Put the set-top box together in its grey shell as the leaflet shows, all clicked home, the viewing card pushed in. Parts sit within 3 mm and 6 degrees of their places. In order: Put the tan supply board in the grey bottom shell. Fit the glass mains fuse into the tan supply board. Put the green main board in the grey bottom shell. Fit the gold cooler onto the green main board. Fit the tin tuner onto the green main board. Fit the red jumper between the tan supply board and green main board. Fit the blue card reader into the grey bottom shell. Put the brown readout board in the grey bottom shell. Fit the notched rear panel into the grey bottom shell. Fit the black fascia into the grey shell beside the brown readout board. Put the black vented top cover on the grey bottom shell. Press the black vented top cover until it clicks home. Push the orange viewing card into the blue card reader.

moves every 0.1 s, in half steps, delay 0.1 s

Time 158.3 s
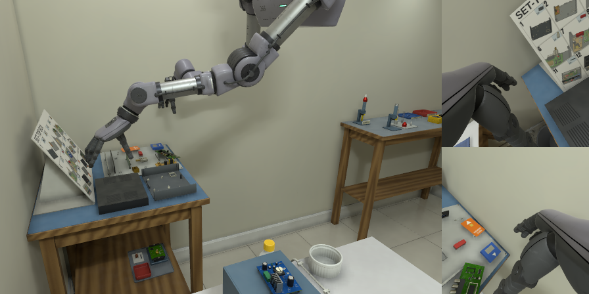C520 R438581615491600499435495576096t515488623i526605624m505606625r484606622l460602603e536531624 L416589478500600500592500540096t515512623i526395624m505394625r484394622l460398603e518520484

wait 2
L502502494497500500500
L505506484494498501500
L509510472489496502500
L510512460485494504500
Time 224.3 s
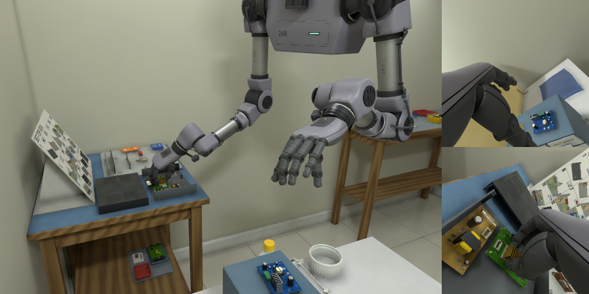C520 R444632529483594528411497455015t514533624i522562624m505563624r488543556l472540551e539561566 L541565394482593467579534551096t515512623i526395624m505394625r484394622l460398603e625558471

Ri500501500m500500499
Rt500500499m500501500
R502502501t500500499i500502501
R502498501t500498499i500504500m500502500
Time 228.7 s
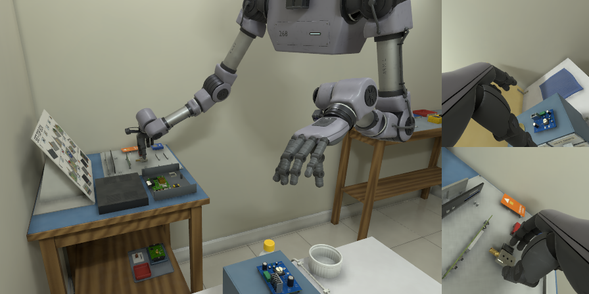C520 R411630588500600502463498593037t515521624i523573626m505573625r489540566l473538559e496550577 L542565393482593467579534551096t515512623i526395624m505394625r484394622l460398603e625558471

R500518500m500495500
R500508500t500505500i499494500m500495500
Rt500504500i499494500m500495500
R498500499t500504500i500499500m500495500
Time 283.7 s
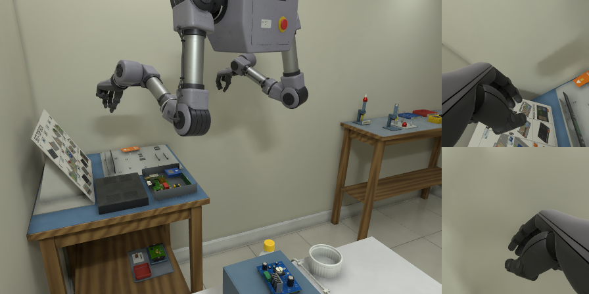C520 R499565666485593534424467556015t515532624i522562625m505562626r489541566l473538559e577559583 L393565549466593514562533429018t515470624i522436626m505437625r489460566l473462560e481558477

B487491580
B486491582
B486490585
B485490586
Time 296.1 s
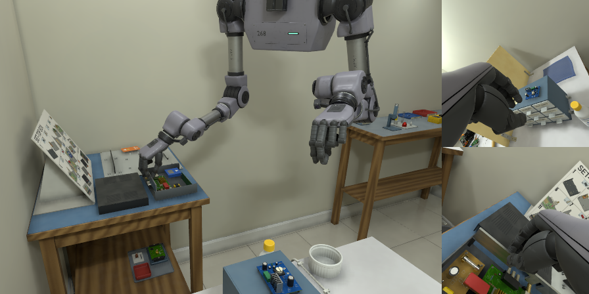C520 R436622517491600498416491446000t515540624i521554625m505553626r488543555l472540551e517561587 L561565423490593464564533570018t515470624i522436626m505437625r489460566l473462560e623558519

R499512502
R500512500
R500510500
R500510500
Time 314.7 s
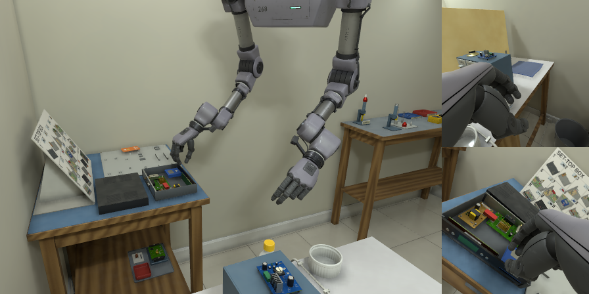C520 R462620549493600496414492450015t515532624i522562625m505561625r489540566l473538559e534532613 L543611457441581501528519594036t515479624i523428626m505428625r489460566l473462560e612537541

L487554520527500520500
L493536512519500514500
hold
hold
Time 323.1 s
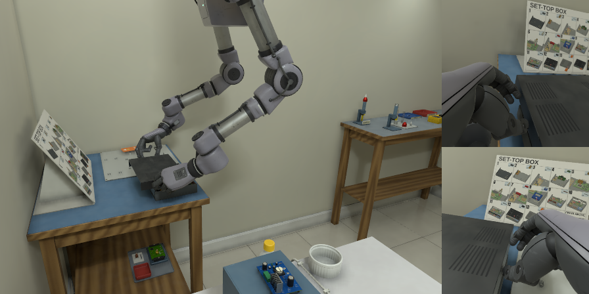C520 R428620557499583444407478470036t514522624i523573625m505572625r489540566l473538559e513536598 L455621500459571557585506553036t515479624i523428625m505428625r489460566l473462560e548527490

R540508510 L534508525
R516504499498498499500t503499501 Lt501500501
Rt502502501i500498500m500498500
Rt501508499i500495499m500496499r500500498l500500498 L495498506502500501500
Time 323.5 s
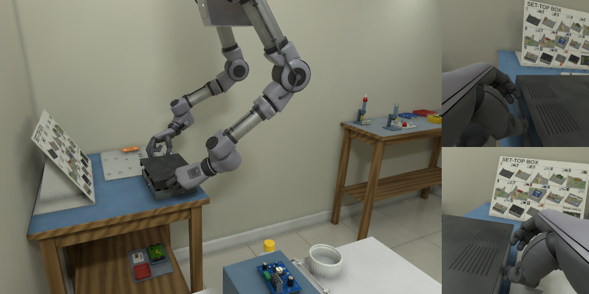C520 R436621561499582443407478469036t515522624i523573625m505572625r489540566l473538559e517533603 L463622504459571557585506553036t515479624i523428625m505428625r489460566l473462560e552525488

Rt502513498i499493499m500494498r500500497 Lt501500500
Rt501509498i500495499m500497499l500500497
Rt500494501i500503501m500504501r500500502l500500502 Li500499500
R505500494 Lt503499500
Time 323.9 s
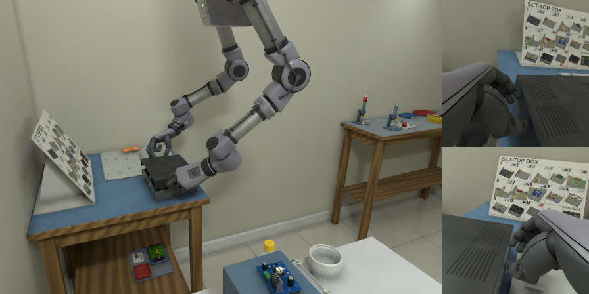C520 R436621561499582443407478470021t516532622i522568625m505567624r489540563l473538557e517534603 L464622504459571557584506553036t514479625i523428625m505428625r489460566l473462560e552525488

R504500491501498498500i500505501m500504501 L492504504504502501500
R502502487505498496500t500495501i500503501 L492514501507502500500i500499500
R501506486507498498500t500496501i500503500 L491518498508502499500t503499499
R502510487 L492516501
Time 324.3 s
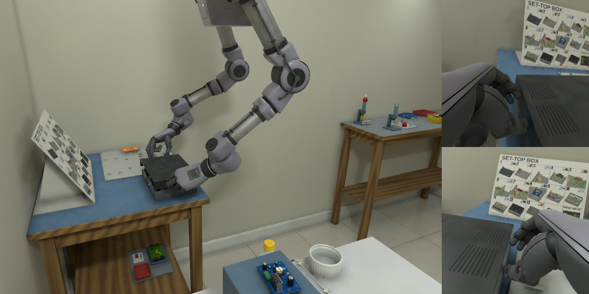C520 R435621561500583445407479469034t515524624i523572625m505572625r489540566l473538560e518534602 L463623504459570559585505553036t514479625i523428625m505428625r489460566l473462560e551526487

R504510495t501497500 L493510510
R500506500498498499500t501497500 L493506512t503500500
R500508500497498498500 L493504512500502500500
R501514498495498496500 L492502511497502500500t501498500m500502499
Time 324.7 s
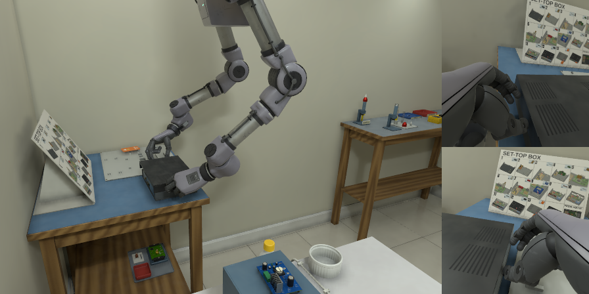C520 R435623561500584446407480469037t514521624i523573625m505572625r489540566l473538560e517534601 L463626503460569560585503553036t515478624i523427625m505428625r489460566l473462560e549528485

R501518498495500496500t502498501i500501501 L492504511496500499500t501493499i500504500m500504499r500500498l500500498
R502518494 L494508508t501488498i500506499m500506498r500500497
R502512494497498500500 L495510506l500500497
R503506492497498500500t502500500 Lt500495500m500501500r500500497
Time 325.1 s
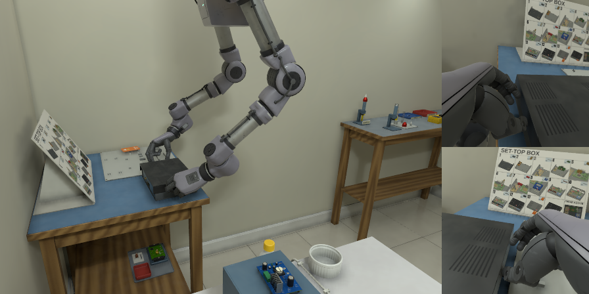C520 R435626561501583445407481469038t514519625i523572625m505572625r489540566l473538560e514535602 L462627504460571558584504553028t515473623i523428625m505431624r489460564l473462558e548528486

Lt499510502i500498501m500494502r500500503l500500502
Rt502501499 Lm500494502
Rt502502500 L497500508i500497501
Lt500505501i500498501r500500501
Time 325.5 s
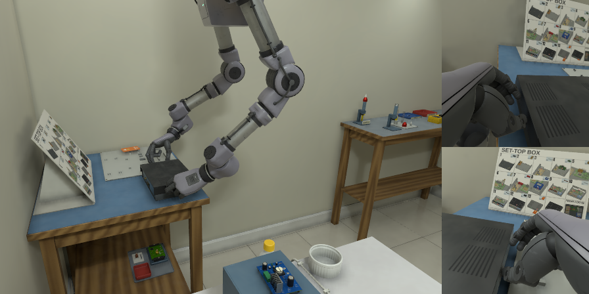C520 R435627561501583444407480469038t514520625i523572626m505572625r489540566l473538560e513535602 L462628503460571558584504554030t515474624i523428625m505429625r489460565l473463559e548528486

R502502494t503502500 L494502508t500504501
R505510494500500497500i500501500 L494512508503504500500
R505518494501500496500 L494522508504504498500t501503500
R504520491 L495522506t501503500
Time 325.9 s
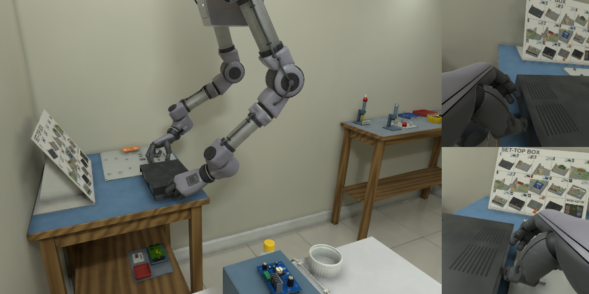C520 R435628561501583444407481469037t515521624i523573626m505572625r489540566l473538560e512535602 L462629504461571558585503553036t514478625i523427626m505428625r489460566l473462559e547529485

R503516492t503501500 L496516509
R505508494 L497508508
Rt503501500i500499499 Lt501501500
Li500501500
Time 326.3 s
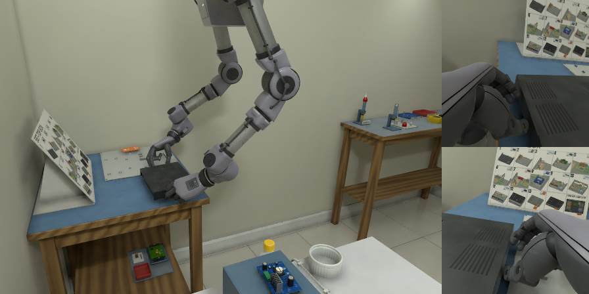C520 R435631561502583445406482470037t515521624i523574626m505572625r489540566l473538560e510536601 L462632503462571559585502553038t514480624i523427626m505428625r489460566l473462559e544531483

R503500492i500498499
R502500494i500497500 Lt502500500
R498500503 L501502498
R494498515500500500500i500497500 L507500488i500501500
R491498518 L508500483500500500500t501499500
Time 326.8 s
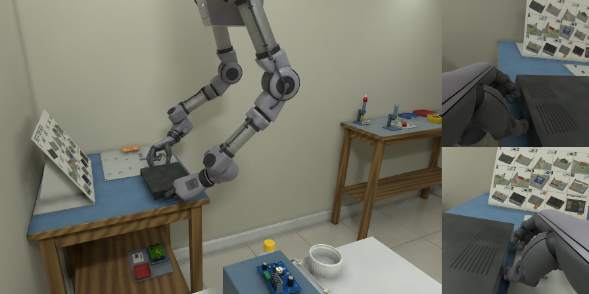C520 R435631562503583445406482469036t515522624i523573625m505572625r489540566l473538560e510536601 L462632503461570560585502553038t515480624i523427626m505428625r489460566l473462559e544531483

R492494514t499501500i500499500m500499500 L506496485497502500500i500503500m500502500
R495474506503492502500t498504500i500496500m500495500 L503476492493512502500t499495500i499506500m500505500
R500452500508484503500 L501454498489522504500m500505500
R509456484511476506500t499504500i500496500m500495500 L499454504485528506500t499495500i499506500m500505500
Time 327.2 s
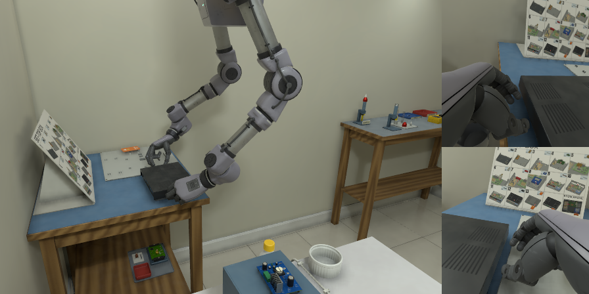C520 R434629564503584446407482467033t516523624i523571625m505571625r489540566l473538560e510536604 L464630501463571560587504549034t516479624i523430626m505430625r489460566l473462559e546530482

R516474472514470508500t499504500i500496500m500495500 L496468509485528506500t500496500i499506500m500505500
R519488464516468509500t500504500i500496500m500495500 L493482512482530507500t500496500i499506500m500505500
R521494466515468506500t500504500i500496500m500495500 L494492518482530507500t500496500i499506500m500505500
R521502468514470505500t500504500i500496500m500495500 L496496522485530506500t500496500i499506500m500505500
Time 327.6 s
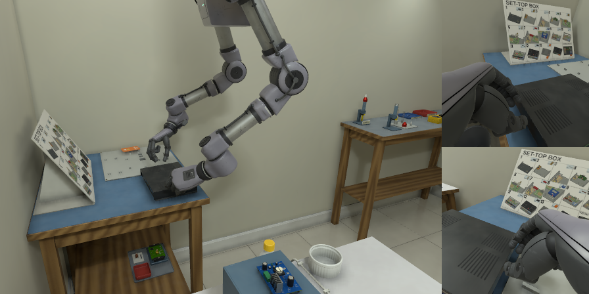C520 R437623560508589455416482448022t515528624i522565625m505564625r489540566l473538560e515535600 L463623502472576558595512530022t515473624i522438626m505436625r489460566l473462559e550527486

R518506473511476506500t500504500i500496500m500495500 L494498521485530506500t500496500i499506500m500505500
R510506483506486505500t500504500i500496500m500495500 L494498518485530506500t500495500i499507500m500505500
Rt500504500i500496500m500495500 L496500519485530506500t500495500i499507499m500505500
Rt500504500i500496500m500495500 L496498522485530506500t500495500m500505500
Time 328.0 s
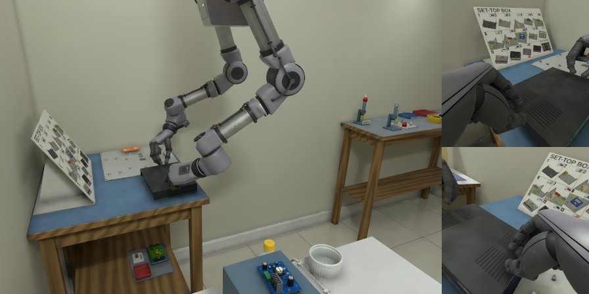C520 R441624555512593464427483434012t515533624i522561625m505558625r489540566l473538560e515536594 L463623506480581555598519508010t515468624i521445626m505442625r489460566l473462559e548528488

Rt500504500i500496500m500495500 L494500521485530506500t500495500m500505500
Rt500504500i500495500m500495500 L497504518485526506500t500495500m500505500
R500502500t500504500i500495500 L496508515488522506500t500495500
R500506500t500504500i500495500 L499512512493514502500t500495500
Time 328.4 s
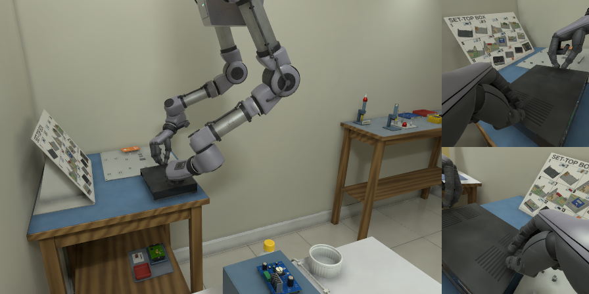C520 R440624555512593464427483433002t515537624i521556625m505552625r489540566l473538560e515536593 L462623510487586549596523485000t515463625i521450625m505448626r489460566l473462559e545529491

R500512500t500504500 L499516504t500496499i500502500m500502499
R500516500t500503499i500498499m500498499 L500516500t501485494i499508497m500506496r500500498l500500498
R503520502t501514494i499492497m500494497r500500498l500500498 L504520498t501492497i500505498m500502499r500500497
Rt501516494i499491497r500500497 L505520496t502483493i499509496m500506498l500500497
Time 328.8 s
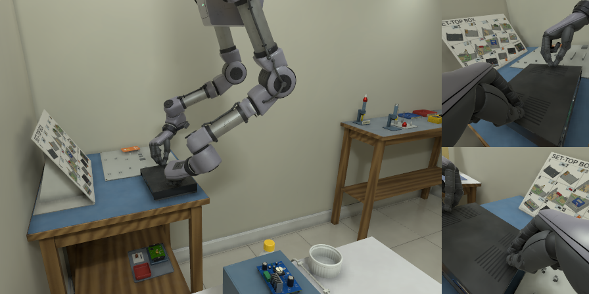C520 R440625555511592463427483434000t515540625i521552625m505549624r489540566l473538560e514536593 L461625512488587547595524479000t515459624i521449626m505452623r489460566l473462559e543530491

Rt503527487i499486494m500489495l500500497 Lt504472486i499516493m500511495r500500497
R505516506t504532483i499482491m500487494r500500497 L508518496t505468482i499518491m500513493r500500497l500500498
Rr500500497l500500498 Lt505469483m500513494l500500498
Rl500500498 Lm500512495r500500497l500500498
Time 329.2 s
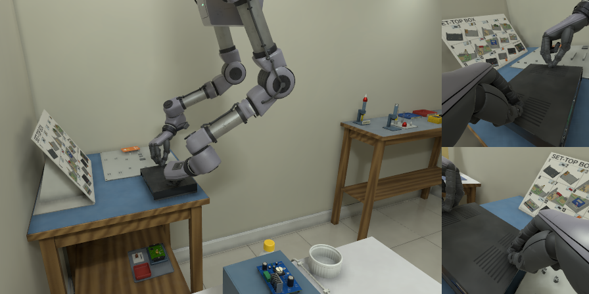C520 R439625554511592463427482434000t515544623i521551625m505546621r489540563l473538557e514536593 L461625512488587548595525479000t515456623i521449626m505453621r489460562l473462556e542530491

R509516504t505529484r500500497l500500498 L512518494l500500498
R509520504m500489495l500500498 L512522494r500499497l500499498
R509524504r500501497l500501498 L512526494l500499498
Rr500501497l500501498 Lr500499498l500499498
Rl500501498 Lt504477489i499516493m500508498r500499497l500499498
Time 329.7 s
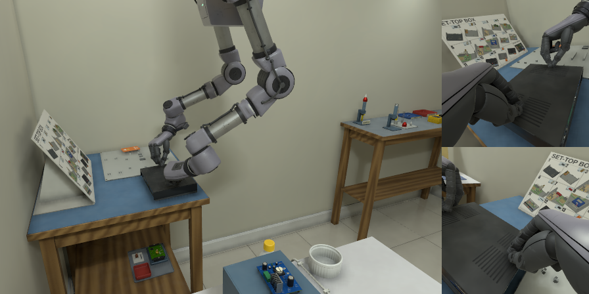C520 R439626554511592463427482434000t515545623i521552625m505546621r488541559l473538554e514536593 L460625512488587548595525479000t515455623i521449625m505454620r488459558l473462553e542530491

Rr500501498l500501498 Lt502486493i499510496m500504501l500499498
Lt501495497i500506498m500500503r500499498l500499498
R510524507r500502499l500501499 L512526494t500496498i500505498r500499498l500499498
R510528507 L512530494t502483492i499512495m500505500r500499501l500499500
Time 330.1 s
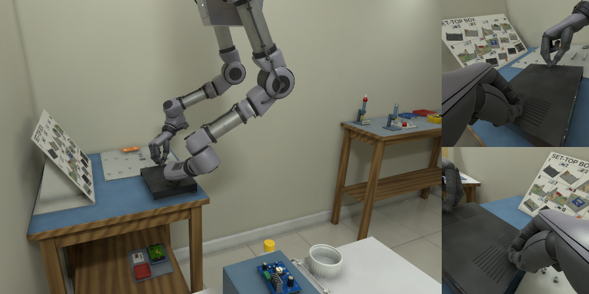C520 R439626554511592464427482434000t515545623i521552625m505546621r488542556l472540552e514536593 L460625512488587548595525479000t515456623i521448626m505453620r488458555l472460551e542530491

R510530507 L512532494t504471484i499518491m500510496l500500501
Li498519491m500511496
Lt504471485m500511497
hold
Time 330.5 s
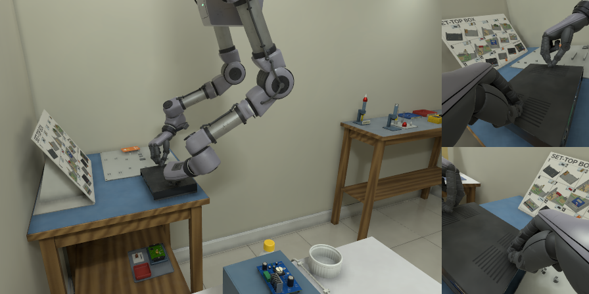C520 R439626554511592463427482434000t515545623i521552625m505546621r488543555l472540551e514536593 L460626512487587548595525479000t515454622i521448626m505454619r488457556l472460551e542531491

hold
R511522506 L514520491
R511514506 L514512491
R510506507 L514506491
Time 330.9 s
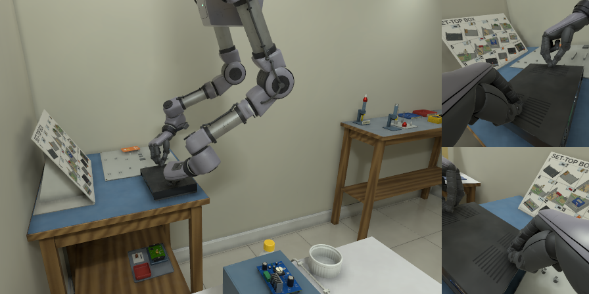C520 R439626554511593464427482434000t515545623i521552625m505546621r488543555l472540551e514536593 L460626512488587547595525479000t515453622i521447626m505454620r488457556l472460551e542531492

R508502506 L513502492
R508502503
L507504500m500510495
hold
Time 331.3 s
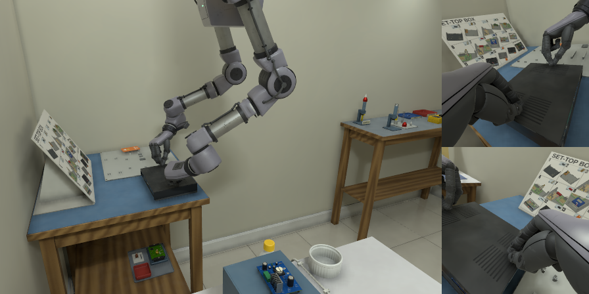C520 R440625555511593464427483434000t515545623i521552625m505546622r488543555l472540551e515536593 L461625511488588547595524478000t515453622i521447626m505455621r488457556l472460551e543530492

hold
Lt503480489i499516493m500506497r500499498l500499498
Rt504527485i499484492m500490494r500500499l500500499 Lt502488494i499511496m500502500
Rt503519490i499489495m500495497r500501498l500501498 Lt500497498i499506498m500498502r500499498
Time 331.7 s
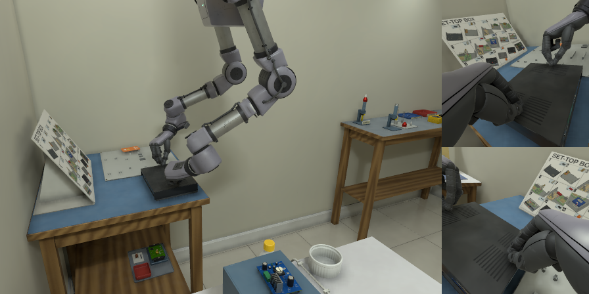C520 R440625555512593464427483434000t515545623i521552625m505545622r488543555l472540551e515536593 L462625511489588547595524478000t515454622i521447626m505456621r488456555l472460550e543530491

Rt501510495i499493497m500499500 Lt499504500i500503499m500495504l500499499
R502504501t500501498i500498499m500503502r500501498l500501498 L503506500r500501502l500501502
R502506501t499498500i500499500m500504503r500500501l500500501 L503508500i500502500m500494504r500502504l500501504
Ri500500501m500504503r500499503l500499503 L504508501r500502505l500502504
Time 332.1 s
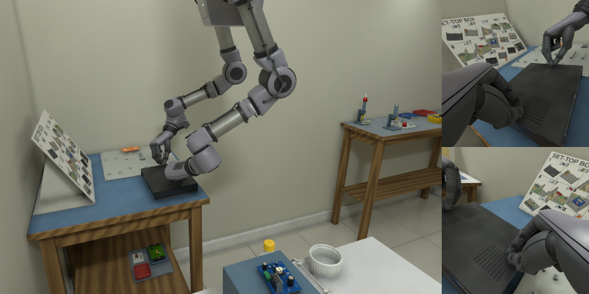C520 R440625555512593464427483434000t515542623i521552625m505546622r488544554l472541549e515536593 L462625511489588547595524478000t516458623i521448626m505456621r488457555l472460550e543530491

R504506501i500499500m500504503r500498504l500498504 L506508502l500501503
R508506503t500501499i500499499r500498504l500498503 L510508503t499500499i500502499r500501502l500501502
R509506504i500499499r500499503l500499502 L512508504
R509508504m500504503l500499502 Lt500501499m500494504r500500501
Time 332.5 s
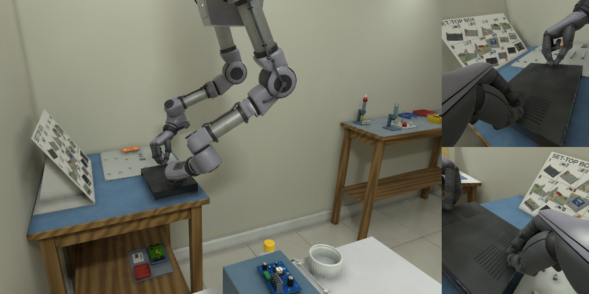C520 R441625555511593464427483434000t516541623i521552626m505547623r488542558l472539553e515536594 L462625511488588547595524478000t516458622i521448626m505455621r488459559l473461554e543530491

Rr500500502 Lr500500501l500500501
Ri500498500
hold
Ri500498499
R506504502i500498499 L508504503i500502499
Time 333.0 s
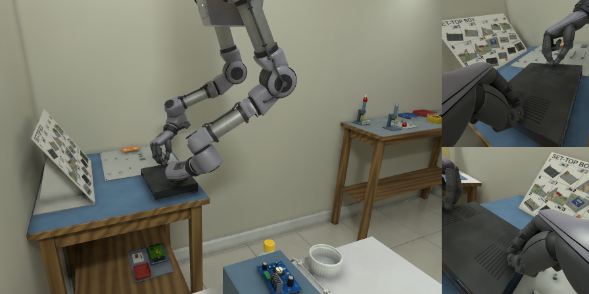C520 R441625555511593464427483434000t516541623i521552626m505547623r488542560l473538554e515536594 L462625511488588547595524478000t516459622i521448626m505454622r488459560l473461555e544530491

R504498501 L506498505
R503494502500502497500t499499500i500501500m500505502r500499501l500500501 L504494501504496498500t499502501i500499500m500493504r500500501
R498492503495506496500t499490501i501509501m500514503r500499503l500499503 L502488494507486498500t499511502i501490502m500485504r500501503l500501502
R492492507494510498500t499481501i501516501m500521501r500499505l500499504 L500490487511478496500t500519501i502481501m500479501r500501505l500501504
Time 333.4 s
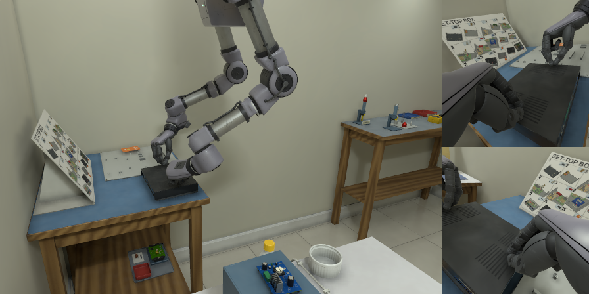C520 R442624556512593464427484434000t515541623i521552625m505550625r488541561l473538555e516536594 L463624512489587547595524479000t515460622i521448625m505450625r488459561l473461555e544529492

R490492510494512498500t500481501i502517500m500520500l500499504 L502498487514472495500t500519501i502481501m500480500r500501505l500501504
R492496511492514497500i501513499 L504502485516470495500i501487499
R490500510490514497500 L505504484516470495500t500505501
R490504513491516498500t500499500 L502504484516470495500m500499499
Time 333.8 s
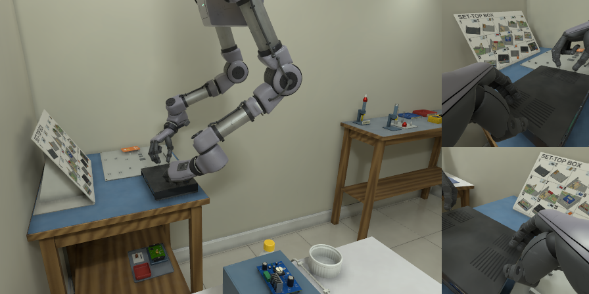C520 R440623557510591459421482441034t515522624i522569626m505572625r489540565l473537559e516535597 L463623509482583552598521499036t515479623i523429627m505428626r489460566l473462559e547528490

R488504513492516497500 L504506485516470495500
R489504512491516496500 L502506487515470494500t500499500
R489506512490516497500t500501501m500499500 L502506487515470494500
R489506514491516498500 L502506487515470496500t500499500
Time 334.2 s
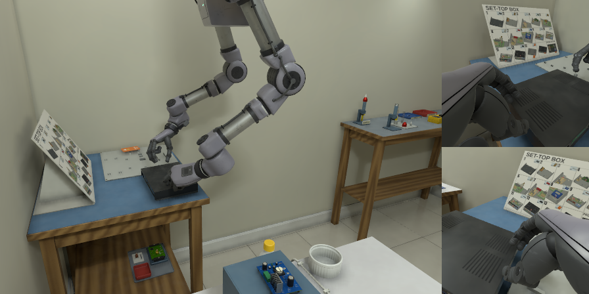C520 R437623559508587452415481451037t515521624i523572625m505573625r489540566l473537559e515535600 L463624506474578557596516522038t515480624i523427626m505427625r489460566l473462559e549527488

R490506513492516497500 L504508485515470496500t500499500m500501500
R489508512491518496500 L503508482515470494500
R489508512491518496500 L501508486515470494500
R492506511494512498500 L502506491511478496500
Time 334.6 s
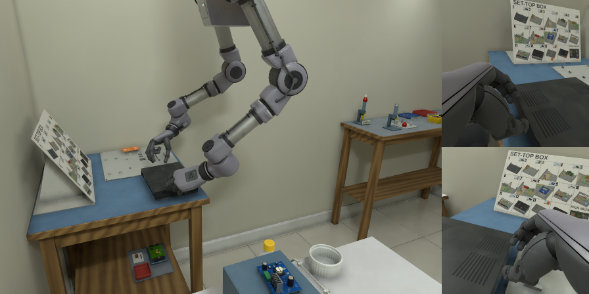C520 R435624562503584446409480463036t515521625i523572625m505572625r489540566l473537559e514535603 L463625503464573558590509543037t515479624i523427626m505428625r489460566l473462559e550527486

L501502496506490499500
hold
R501500498500500500500 L498500499500500500500
hold
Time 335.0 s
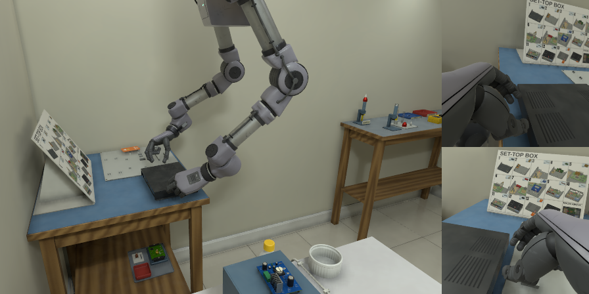C520 R434625563501582443407480469036t515521625i523572625m505572625r489540566l473537559e513535604 L463626502460571558585505553037t515479624i523427626m505428625r489460566l473462559e550527484

L500500500
hold
hold
R501508498 L500506503
R501516498 L499514504
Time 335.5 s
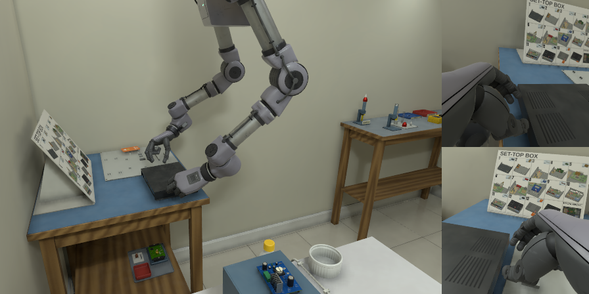C520 R434625563501582443407480469036t515521625i523572625m505572625r489540566l473537559e513535604 L463625502460571558585505553037t515479624i523427626m505428625r489460566l473462559e550527484

R501526498 L499526504
R501532498 L498534503
R502526494 L496526505
R504516491 L496516509
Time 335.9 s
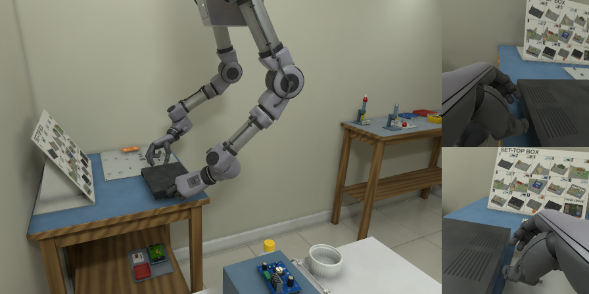C520 R434630563501582443407480469036t515521625i523572625m505572625r489540566l473537559e510536603 L463630503460571558585505553037t515479624i523427626m505428625r489460566l473462559e546530482

R507506488 L496506512
R507502490 L494502511
R506500492 L494500511
hold
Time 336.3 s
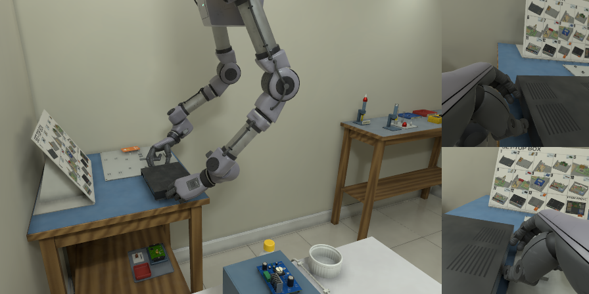C520 R435632561501583444407479469036t515521625i523572625m505572625r489540566l473537559e509537602 L463632504460571558585505553037t515479624i523427626m505428625r489460566l473462559e544531483

Li500501499
Lt500500501
Li500502500
Rt501500500 L494500508t501497500i500502500m500502500r500500499
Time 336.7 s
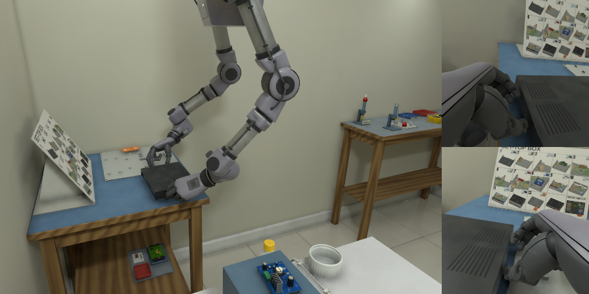C520 R435632561500583444407480469036t514521625i523572625m505572625r489540566l473537559e509536602 L463632504460571558585505553037t514479624i523427625m505428625r489460566l473462559e544531483

R504502495t502500499i500500501 L495500506t502490498i500505500m500505499r500500497l500500498
Lt502488498i500506500
Rt502499499 Lt501493499i500504500m500502499r500500497l500500497
Lt500507501i500498501m500496501r500500502l500500502
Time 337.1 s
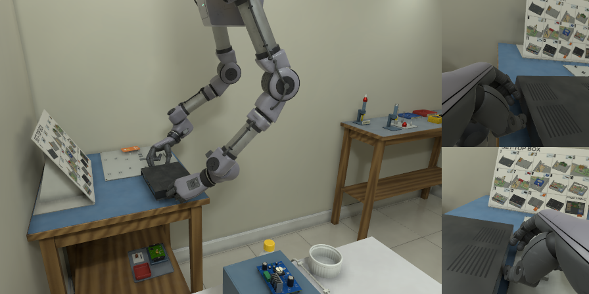C520 R435632561500583444407479469036t514521624i523572626m505572625r489540566l473537559e509536602 L463632504460571558584505553024t516470623i523430625m505432624r489460564l473462557e544531483

hold
Rt502500501 Li500496501
R504500495 L497500508503502500500i500496500
R504498495500500497500t502500501 L495498506502502497500i500496501
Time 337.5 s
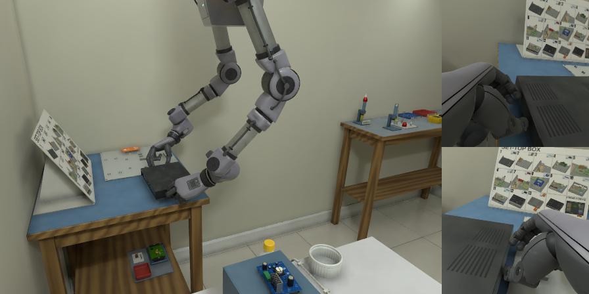C520 R435632561500583444407479469036t515521624i523572626m505572625r489540566l473537559e509536602 L463632504460571558585505553034t515477624i523429625m505428625r489460566l473462560e544531483

R505498494 L497498508
R506498495500498497500 L500498507t500502501
R508500496i500500499 L501500508
R508502496t503499500 Li500499500
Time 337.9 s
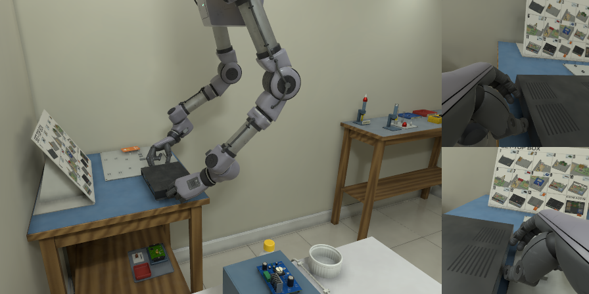C520 R435631561501583444407481469036t515522624i523573626m505572625r489540566l473537559e510536602 L463632504461571558585503553036t515478624i523426626m505428625r489460566l473462560e545530484

R508504496 L498502509500502503500
R506504495499500502500 L497502508499502504500
R506504495498500503500t503498501 L497504508t501502500i500501500
R505506494498498503500 L495504506499500504500
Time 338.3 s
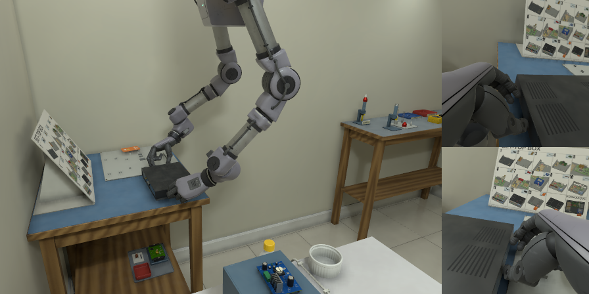C520 R436632562500583444407480469036t515522624i523573625m505572625r489540566l473537559e510536602 L464632504460571558585504553037t514478625i523425626m505428625r489460566l473462560e544531483

Rt503497501i500498500 L495504506i500502500
R505504494497500500500 Li500502500
Ri500498501
Li500502500
